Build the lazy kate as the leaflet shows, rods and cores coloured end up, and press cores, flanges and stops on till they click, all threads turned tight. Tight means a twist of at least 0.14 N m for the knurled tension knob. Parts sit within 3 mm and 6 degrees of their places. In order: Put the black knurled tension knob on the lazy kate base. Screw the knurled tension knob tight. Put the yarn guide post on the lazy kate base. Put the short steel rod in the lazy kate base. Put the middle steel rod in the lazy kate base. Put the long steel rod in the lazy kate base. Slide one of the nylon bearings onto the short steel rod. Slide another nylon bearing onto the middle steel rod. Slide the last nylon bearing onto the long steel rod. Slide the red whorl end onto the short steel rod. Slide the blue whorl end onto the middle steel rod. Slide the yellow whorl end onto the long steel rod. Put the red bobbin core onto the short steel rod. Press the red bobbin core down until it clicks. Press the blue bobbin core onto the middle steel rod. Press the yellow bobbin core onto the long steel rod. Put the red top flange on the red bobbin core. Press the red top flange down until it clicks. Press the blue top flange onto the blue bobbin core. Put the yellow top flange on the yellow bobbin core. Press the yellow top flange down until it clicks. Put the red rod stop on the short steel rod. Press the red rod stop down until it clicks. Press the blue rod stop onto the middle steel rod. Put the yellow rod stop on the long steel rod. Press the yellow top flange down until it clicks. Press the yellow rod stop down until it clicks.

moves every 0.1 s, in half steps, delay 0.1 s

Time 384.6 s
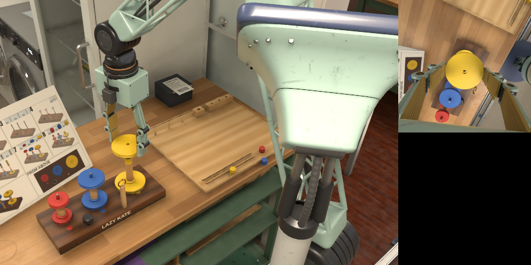C538 R455699493500600500582500443094e528542434

R500512500
R500514500
R500516500
R500520500
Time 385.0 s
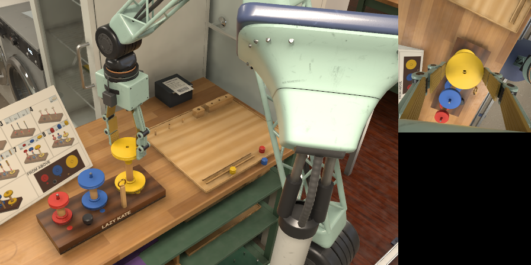C538 R455702492500600500582500443094e527543435

R500526502
R502524502
R502518500
R500512500
